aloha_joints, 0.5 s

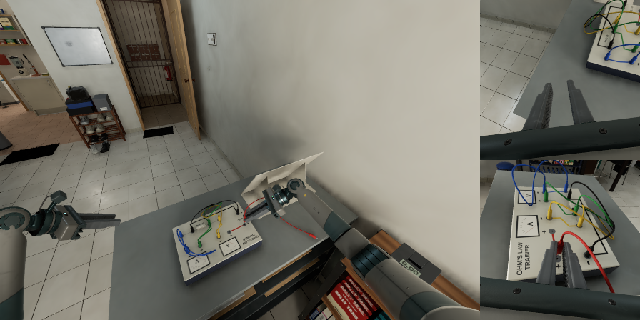R joints 35 27 -34 78 -87 79 -76, 613 -89 100, -9 83 -55, 99 11 1, 11. L joints 13 32 22 110 63 -99 145, 579 425 206, 51 -43 -74, -65 -76 0, 28. Torso joints 846. Base. Camera 143 -8 767, 81 -8 -59, -10 -99 0
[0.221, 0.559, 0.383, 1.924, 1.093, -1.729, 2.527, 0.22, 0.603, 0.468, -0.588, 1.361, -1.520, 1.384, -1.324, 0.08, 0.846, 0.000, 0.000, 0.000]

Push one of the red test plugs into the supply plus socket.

[0.221, 0.559, 0.383, 1.923, 1.093, -1.729, 2.527, 0.22, 0.593, 0.456, -0.595, 1.314, -1.523, 1.373, -1.372, 0.00, 0.846, 0.000, 0.000, 0.000]
